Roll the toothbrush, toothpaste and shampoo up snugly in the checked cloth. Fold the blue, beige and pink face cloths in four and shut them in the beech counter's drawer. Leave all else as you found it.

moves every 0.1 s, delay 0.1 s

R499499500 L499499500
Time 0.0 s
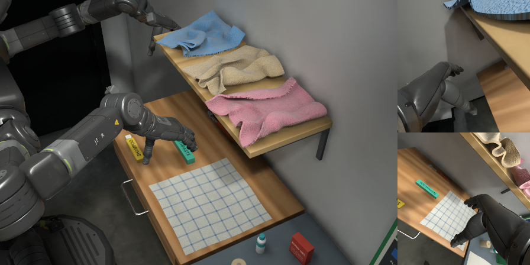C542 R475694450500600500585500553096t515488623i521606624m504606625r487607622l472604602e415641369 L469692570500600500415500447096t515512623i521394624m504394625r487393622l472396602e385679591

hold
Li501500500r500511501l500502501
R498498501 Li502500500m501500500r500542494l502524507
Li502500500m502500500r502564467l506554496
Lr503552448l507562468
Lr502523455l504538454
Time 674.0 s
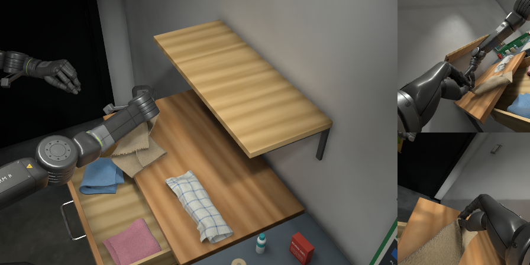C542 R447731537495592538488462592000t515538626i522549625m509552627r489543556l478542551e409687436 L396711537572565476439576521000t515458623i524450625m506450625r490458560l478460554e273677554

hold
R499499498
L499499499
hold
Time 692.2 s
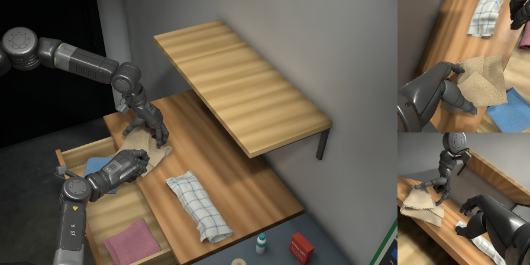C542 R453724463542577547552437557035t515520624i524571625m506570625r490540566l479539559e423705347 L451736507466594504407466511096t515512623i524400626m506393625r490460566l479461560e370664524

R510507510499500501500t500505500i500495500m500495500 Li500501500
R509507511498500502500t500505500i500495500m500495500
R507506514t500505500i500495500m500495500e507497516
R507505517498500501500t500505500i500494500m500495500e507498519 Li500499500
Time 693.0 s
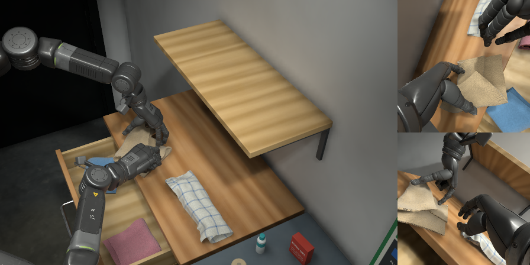C542 R460731475538582544554442561011t515532625i524558626m506558625r490540566l479539559e427706360 L451736507466594504407466511096t515512623i523402626m506393625r490460566l479461560e370664524

R502504518498500501500t500505500i500494500m500495500 L498496500i500498499
R501505515t500505500m500495500 L498493500500501501500i500497500
R499505511499500501500t500506500m500497500 L498491500500502502500i500495499
R499506508t500506500 L498489500500502502500i500495499
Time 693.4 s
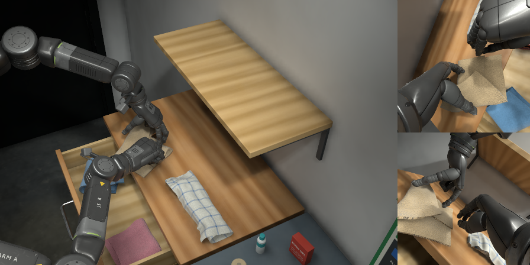C542 R462733483536583541555445563000t515537625i524551626m506552626r490540566l479539559e429706368 L451735507465594504407465511096t515512623i523400626m506394625r490460566l479461560e370664524

R499506506t500504499i499498499m500498499 L498489501500502502500
R499507505t500507497i498496498m500496498r500500499l500500499 L498490502500502502500
R498506505i499497498m500497498r500500497l500500497 L496492501500502502500
R499506504t500504498i499499499m500498499 L495492501501502501500
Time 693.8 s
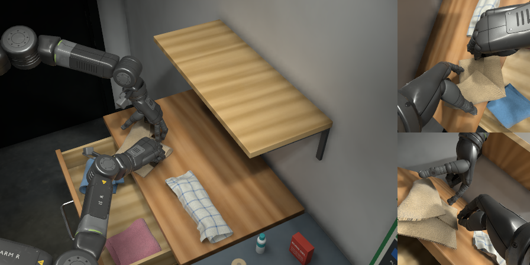C542 R462737486536584541556446563000t515541625i524550625m506550625r490540566l479539559e428708371 L450731508463593505408462514096t515512623i523395625m506394625r490460566l479461560e371663523

R499506503i500498499r500500497e500502504 L494492502501502501500e499494499
R499505502i499498500r500501498l500501498e500501503 L494493502500502501500
R499504501r500501498e499502503 L495494501500502501500
R499502500t501507498i498493498m500495498e499502502 L496496501500502501500
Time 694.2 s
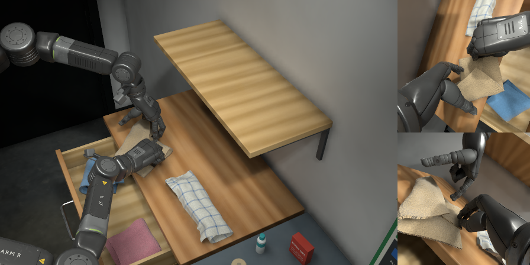C542 R462740487536584541556446563000t515541624i524550625m506550625r490540562l478540556e428709373 L449728508461592507410460517096t515512623i523395624m506394625r490460566l479461560e370660524

R499501500t502515495i497489496m499492496 L497497500
Rt502521491i496487494m499489494r500501498l501500498
Rr500501497l501501498 L498498500
Rl501501498
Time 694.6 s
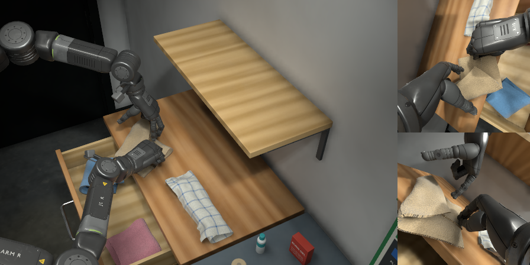C542 R462741487536584541556446563000t515542624i522548625m507548625r490541561l478540555e428710373 L448727509460591508410460518096t515512623i523395624m506394625r490460566l479461560e370660524

Rr500501497l500501498
Rt503521491m497491495
Rl500500498
Rr500501499l500500499
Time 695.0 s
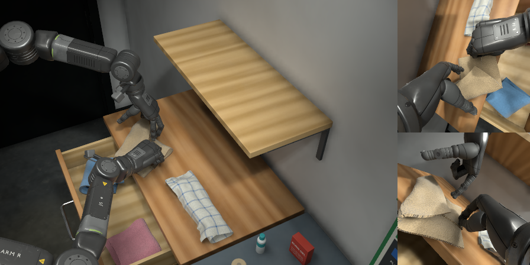C542 R462741487536584541556446563000t514542624i519549625m506548625r490542557l478542552e428710373 L448727509460591508410460518096t515512623i523395624m506394625r490460566l479461560e369660524

hold
R499499500
R499499501
hold
hold
